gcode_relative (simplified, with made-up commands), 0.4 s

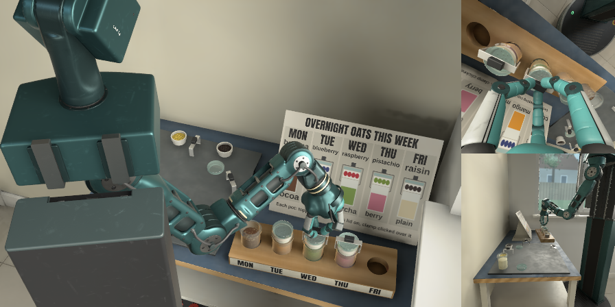R 214 -435 940, -1 0 -100, 36 93 0, 14, tips 0 -14 152, 13 7 152, -14 8 152. Base. Camera -588 -162 2012, 71 -5 -70, -9 -100 -2

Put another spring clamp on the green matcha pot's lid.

G91 G1 X0.2 Y0.1 Z-5.8 A0.0 B0.0 C0.0 S0.5
M100 (thumb) 0.0 -1.5 0.9
M100 (index) 0.5 1.0 0.4
